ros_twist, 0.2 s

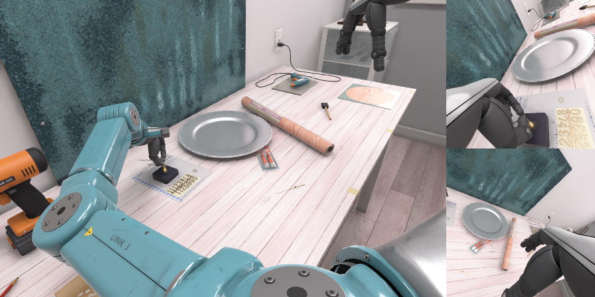R 544 -58 1102, 0 0 -100, 100 0 0, 96, tips 15 -12 123, 21 106 124, 4 106 125. L 722 351 803, -1 -17 -99, -99 16 -2, 0, tips 18 -36 106, 19 -55 108, 6 -44 66. Camera 57 296 1254, 83 -14 -54, -19 -98 -3

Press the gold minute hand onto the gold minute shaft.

right_twist: {linear: {x: 0.000, y: 0.000, z: 0.000}, angular: {x: 0.00, y: 0.00, z: 0.00}}
right_gripper: {position: 0.096}
right_thumb: {thumb_x: 0.000, thumb_y: 0.000, thumb_z: 0.000}
right_index: {index_x: 0.000, index_y: 0.000, index_z: 0.000}
right_middle: {middle_x: 0.000, middle_y: 0.000, middle_z: 0.000}
left_twist: {linear: {x: 0.001, y: -0.001, z: -0.003}, angular: {x: 0.00, y: 0.00, z: 0.00}}
left_gripper: {position: 0.000}
left_thumb: {thumb_x: 0.000, thumb_y: 0.000, thumb_z: 0.000}
left_index: {index_x: 0.000, index_y: 0.000, index_z: 0.000}
left_middle: {middle_x: 0.000, middle_y: 0.000, middle_z: 0.000}
